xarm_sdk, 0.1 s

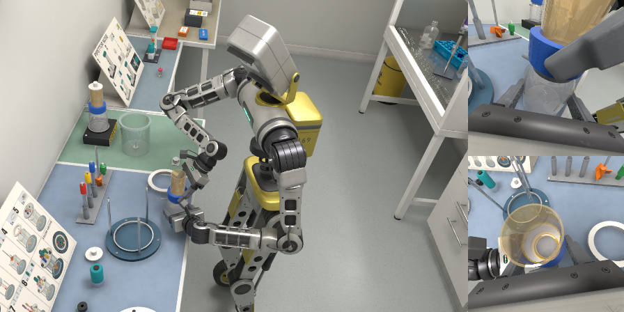R 328 15 919, 61 10 -78, 17 -99 0, 70. L 329 19 836, 22 -90 -36, -97 -24 0, 79. Base. Camera 554 1146 2048, -27 -73 -63, -96 25 12
right.set_servo_cartesian([328.3, 15.0, 919.1, 179.9, -38.4, 9.7])
right.set_gripper_position(542)
left.set_servo_cartesian([329.5, 18.6, 836.0, 179.7, -68.6, -75.9])
left.set_gripper_position(609)
base.move(0.0, 0.0, 0.0)

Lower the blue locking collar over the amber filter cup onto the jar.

right.set_servo_cartesian([329.0, 14.3, 918.1, 179.9, -38.4, 9.7])
right.set_gripper_position(666)
left.set_servo_cartesian([329.2, 18.9, 835.2, 179.5, -68.2, -75.7])
left.set_gripper_position(547)
